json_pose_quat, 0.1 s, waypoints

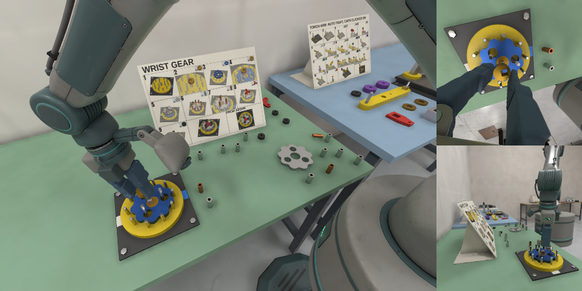R 499 338 100, -14 -14 -98, -70 -69 20, 30. Camera 175 368 499, 57 -45 -69, -65 -76 -4
{"arm": {"position": [0.499, 0.338, 0.100], "rotation": [0.091, 0.918, -0.384, -0.036], "gripper": 0.030}}

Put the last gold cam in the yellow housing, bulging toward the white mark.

{"arm": {"position": [0.499, 0.337, 0.088], "gripper": 0.024}}
